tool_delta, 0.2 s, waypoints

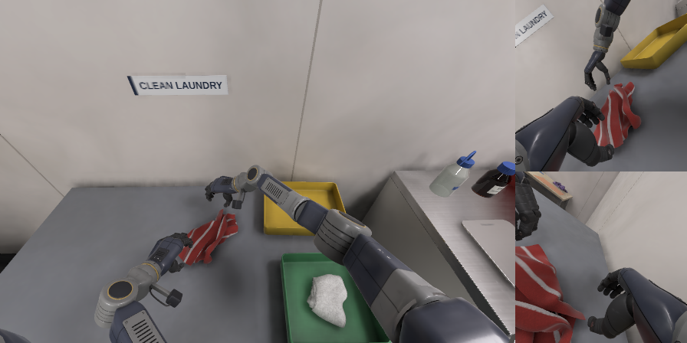R -153 642 498, -24 97 9, -91 -26 32, 49, tips 15 15 124, 21 79 125, 4 79 125, -13 79 122, -28 81 110. L -230 644 287, 9 94 33, -23 34 -91, 46, tips 15 -16 124, 21 -77 125, 4 -78 125, -13 -78 122, -27 -80 109. Base. Head 0 44. Camera 707, 0 70 72, 100 0 0

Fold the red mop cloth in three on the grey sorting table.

R501496512501500501501t500501500i500500500m500499500r500499500l500499500 L500503509500500500504t500502500i500499500m500498500r500498500l500499500 B500500500 E499500
